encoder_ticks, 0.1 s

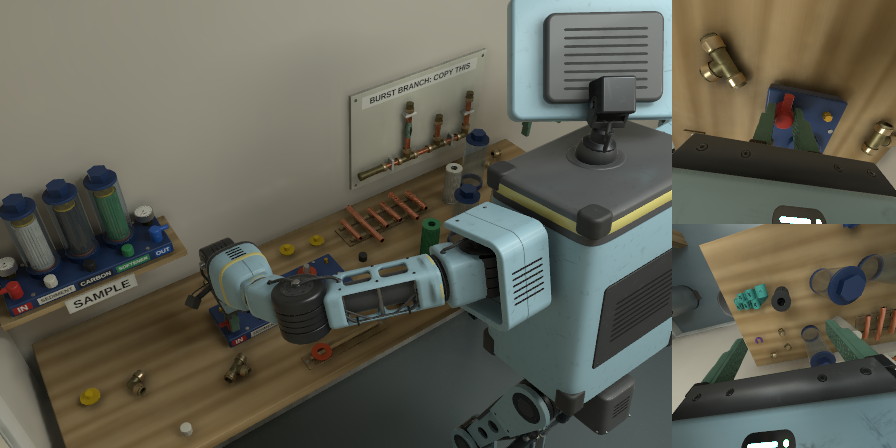R joints 109 65 -87 113 -82 99 -131, 402 -331 273, 0 1 -100, 0 100 1, 110. L joints 81 73 -89 71 89 -73 -93, 424 604 57, -1 2 -100, 100 -3 -1, 24. Torso joints 508. Base. Camera -504 877 1190, 64 -39 -67, -54 -84 -2
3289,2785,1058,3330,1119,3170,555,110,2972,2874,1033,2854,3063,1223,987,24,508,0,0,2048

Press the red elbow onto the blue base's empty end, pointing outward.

3289,2785,1058,3330,1119,3170,555,110,2970,2873,1034,2853,3063,1225,986,0,508,0,0,2048
